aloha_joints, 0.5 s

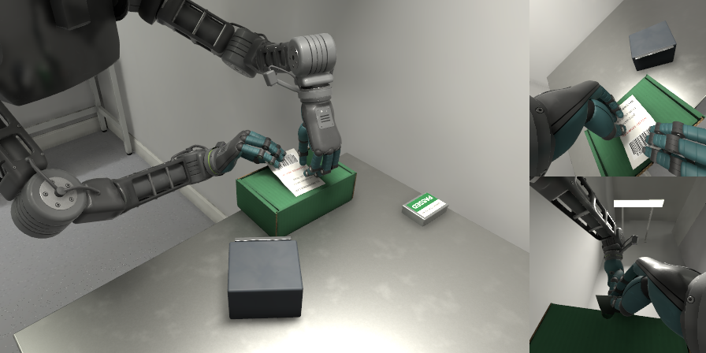R joints 47 11 -96 86 -72 -89 123, 539 88 103, 97 22 -14, 18 -21 96, 0, tips 16 39 122, 21 49 124, 5 50 124, -12 48 122. L joints 58 17 -46 79 50 -92 7, 608 77 107, -25 14 -96, -78 55 29, 13, tips 15 -32 124, 21 -61 125, 4 -61 126, -12 -61 122. Torso joints 334. Camera 882 -613 630, -38 70 -60, 88 48 0
[1.012, 0.303, -0.796, 1.387, 0.874, -1.603, 0.125, 0.14, 0.015, -0.032, 0.124, 0.021, -0.061, 0.125, 0.004, -0.061, 0.126, -0.012, -0.061, 0.122, 0.819, 0.186, -1.680, 1.506, -1.257, -1.547, 2.144, 0.00, 0.016, 0.039, 0.122, 0.021, 0.049, 0.124, 0.005, 0.050, 0.124, -0.012, 0.048, 0.122, 0.334]

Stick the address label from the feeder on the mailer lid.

[1.012, 0.303, -0.796, 1.387, 0.874, -1.602, 0.125, 0.14, 0.015, -0.032, 0.124, 0.021, -0.061, 0.126, 0.004, -0.061, 0.126, -0.012, -0.061, 0.122, 0.823, 0.190, -1.674, 1.498, -1.254, -1.536, 2.154, 0.00, 0.017, 0.053, 0.117, 0.020, 0.040, 0.120, 0.005, 0.045, 0.122, -0.012, 0.048, 0.122, 0.334]
